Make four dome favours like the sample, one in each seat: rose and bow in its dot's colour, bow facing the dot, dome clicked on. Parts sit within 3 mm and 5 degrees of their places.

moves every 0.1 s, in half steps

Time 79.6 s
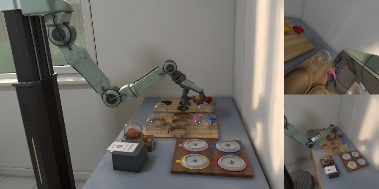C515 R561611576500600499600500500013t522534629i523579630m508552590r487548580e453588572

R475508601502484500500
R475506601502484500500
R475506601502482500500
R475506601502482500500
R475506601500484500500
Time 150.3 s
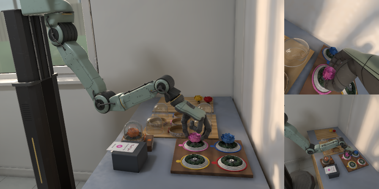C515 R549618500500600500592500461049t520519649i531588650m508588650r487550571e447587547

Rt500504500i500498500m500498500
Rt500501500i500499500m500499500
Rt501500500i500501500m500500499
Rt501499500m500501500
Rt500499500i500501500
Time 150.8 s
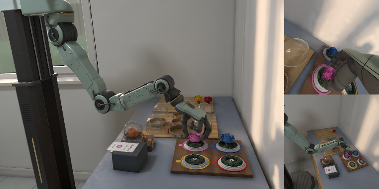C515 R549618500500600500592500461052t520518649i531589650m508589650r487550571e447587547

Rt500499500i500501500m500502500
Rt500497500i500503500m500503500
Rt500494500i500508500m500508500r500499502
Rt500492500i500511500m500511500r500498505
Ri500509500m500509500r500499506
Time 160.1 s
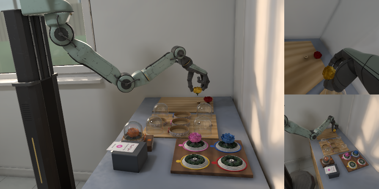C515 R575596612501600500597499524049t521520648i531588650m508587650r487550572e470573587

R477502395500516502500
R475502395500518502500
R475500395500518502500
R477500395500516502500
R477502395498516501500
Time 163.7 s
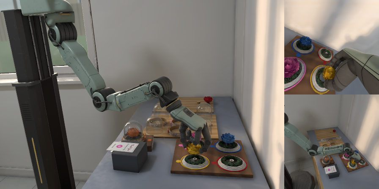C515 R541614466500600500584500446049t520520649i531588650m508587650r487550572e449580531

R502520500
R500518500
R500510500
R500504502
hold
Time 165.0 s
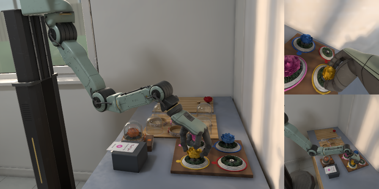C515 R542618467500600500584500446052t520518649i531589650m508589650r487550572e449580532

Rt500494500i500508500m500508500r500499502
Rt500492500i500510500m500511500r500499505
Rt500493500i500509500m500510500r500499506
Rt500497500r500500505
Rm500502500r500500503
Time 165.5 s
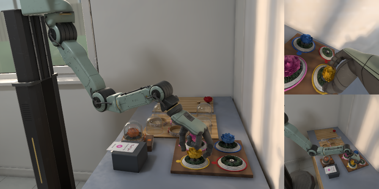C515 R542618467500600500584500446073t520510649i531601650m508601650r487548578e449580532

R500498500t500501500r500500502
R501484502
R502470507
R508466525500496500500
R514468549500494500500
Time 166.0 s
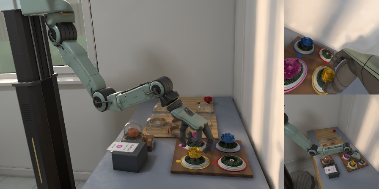C515 R542614468500600500584500446072t520510649i531601650m508602650r487548579e450580533

R523476574500490500500
R530486592500488500500
R533492599500488500500
R533490599500488500500
R530492600502486500500
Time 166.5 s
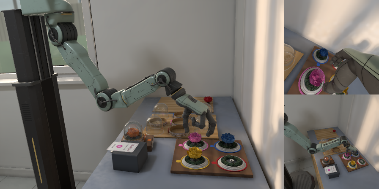C515 R550609494500600499590499456072t520510649i531601650m508602650r487548579e452583543

R532490601502486500500
R532490601500486500500
R532490601500488500500
R532492601502488500500
R533492599502486500500
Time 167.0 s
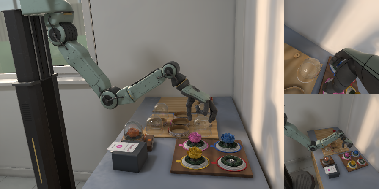C515 R559606522500600500594500467072t520510649i531601650m508602650r487548579e455584553

R533490599502486500500
R532490601500488500500
R532490601500488500500
R530490600502486500500
R531490599502486500500
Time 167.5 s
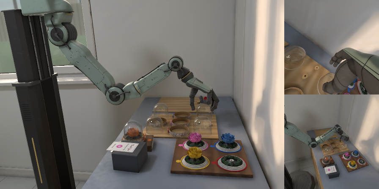C515 R568603550499600500598500479072t520510649i531601650m508602650r487548579e461582564

R533490599500486498500
R532490601500488498500
R530490600500488500500
R532490601500486500500
R532490601502486499500
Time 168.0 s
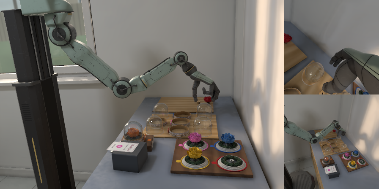C515 R577601578499600499600501492072t520510649i531601650m508602650r487548579e468576575

R533490599502488499500
R531490599500488500500
R530490600500486498500
R530490600500486498500
R532490601500488498500
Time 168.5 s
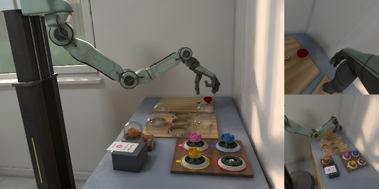C515 R586598606499600499600501505072t520510649i531601650m508602650r487548579e476567586

R533488599502488499500
R533490599502488499500
R531490597500488498500
R529490590500488498500
R525490581500490498500
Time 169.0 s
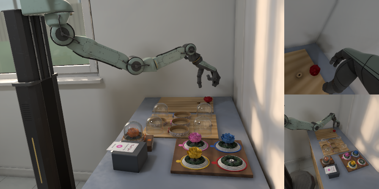C515 R595596633499600500599501516072t520510649i531601650m508602650r487548579e485550599

R520494561500492498500
R514496541500494498500
R507496520
R503498505
R500500498502500500500
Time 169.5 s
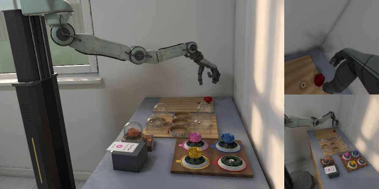C515 R598595643500600499598500521072t520510649i531601650m508602650r487548579e488539605

R500500498
hold
hold
R500506500e500510500
R500522500e500524500
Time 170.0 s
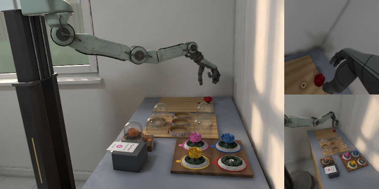C515 R598595643500600500598500521072t520510649i531601650m508602650r487548579e489539604

R500538500e500538500
R500548498e500544500
R500554498e500544500
R500552500e500544500
R500542500e500544500
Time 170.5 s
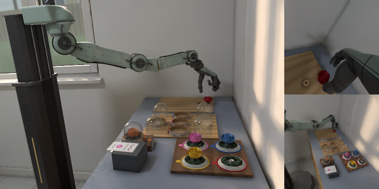C515 R598609643499600500598500521072t520510649i531601650m508602650r487548579e489550604

R500534500e500544500
R500522500e500536500
hold
hold
hold
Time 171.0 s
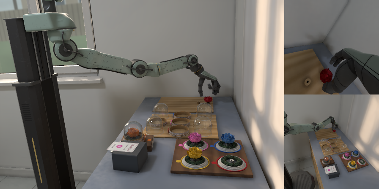C515 R598613643500600500598500521072t520510649i531601650m508602650r487548579e489557604

hold
hold
R500510500
R500518500
R502524499
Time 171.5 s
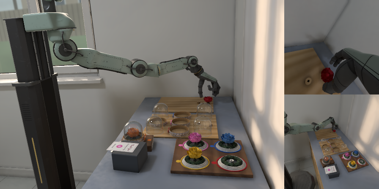C515 R598616643500600500598500521072t520510649i531601650m508602650r487548579e489557604

R502526499
R500526500
R500520500
R500510500
hold
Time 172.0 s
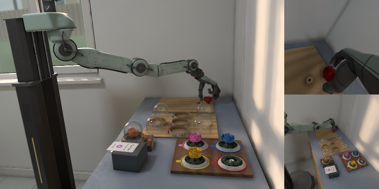C515 R599621643500600500598500521072t520510649i531601650m508602650r487548579e489556604

hold
hold
Rt500502500i500498500m500496500
Rt500504500i500496500m500495500
Rm500495500
Rt500504500i500496500m500495500
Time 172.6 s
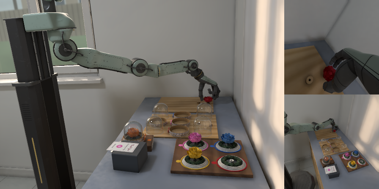C515 R599621643500600500598500521065t520513649i531598650m508597650r487548579e489556604

Rt500504500i500495500m500495500
Rt500504500i500495500m500494500
Rt500504500i500494500m500494500
Rt500504500i500494500m500494500
Rt500504500i500493500m500494500
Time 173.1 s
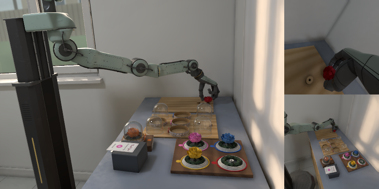C515 R599621643500600500598500521052t520518649i531590651m508589650r487548579e489556604

Rt500499500i500493500m500500499
Rt500503499i500498499m500498499
Rt500507499i499498499m500497499r500500497
Ri499499499r500500496
Ri499497499
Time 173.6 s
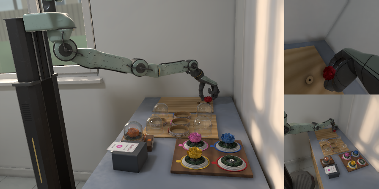C515 R599621643500600500598500521050t520519649i531588650m508588650r487549576e489556604

R500494500m500496499r500500497
R500484500r500500497
R500468500i500497500r500501497
R498456500
R500452500
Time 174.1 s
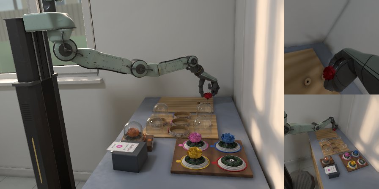C515 R599614643500600500598500521050t520519649i531588650m508588650r487549572e489557604

R500460500r500501499
R500472500
R500488500
hold
hold
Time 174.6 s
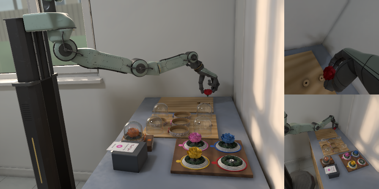C515 R599609643500600500598500521050t520519649i531588650m508588650r487550572e489556604

R499484498
R498468491
R497462472500502500500
R494466451500506500500
R490480423500510500500
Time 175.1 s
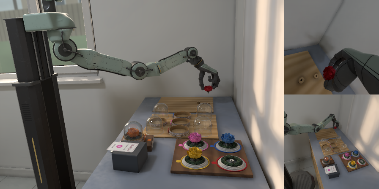C515 R598601635500600500598500518050t520519649i531588650m508588650r487550572e488560602

R488494402500512500500
R486502393500514502500
R486502391500514502500
R486502391500514502500
R486502391500514502500
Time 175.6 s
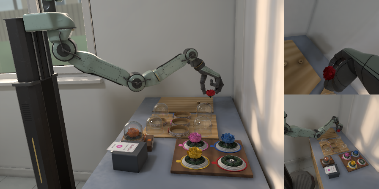C515 R594601606500600500600500505050t520519649i531588650m508588650r487550572e485573588

R486502391500512502500
R486500391500512502500
R486500391500514500500
R488500392498514500500
R486502393498514501500
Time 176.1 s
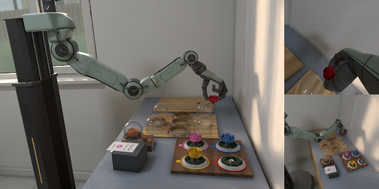C515 R590601579500600500600500494050t520519649i531588650m508588650r487550572e481580575

R486500391500514502500
R486500391500512502500
R486500393500512500500
R486500393500514500500
R488500394498514500500
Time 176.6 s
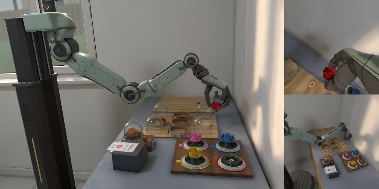C515 R586601549500600501598500481050t520519649i531588650m508588650r487550572e479582561

R488498392498514500500
R486500393500512502500
R486500393500512500500
R486500393498514500500
R486500393498514500500
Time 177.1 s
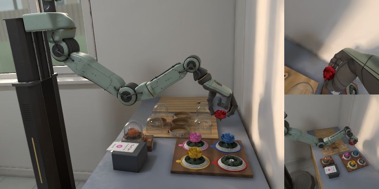C515 R582601516500600500595500467050t520519649i531588650m508588650r487550572e478579548

R488498394500514500500
R488498394500514500500
R486500391498512500500
R486500393498512500500
R486498393498514500500
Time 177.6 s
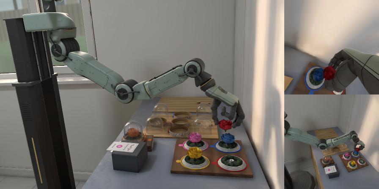C515 R578601486500600500590501456050t520519649i531588650m508588650r487550572e477572534

R486498393498514500500
R487502398498514500500
R489508415499512498500
R492518434499510498500
R495536455498506500500
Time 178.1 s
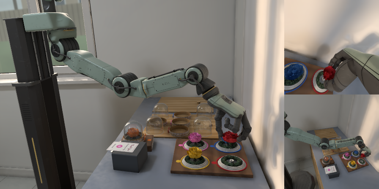C515 R575604462500600500584500446050t520519649i531588650m508588650r487550572e476562522

R497548470
R500550485
R500538494
R500520500
hold
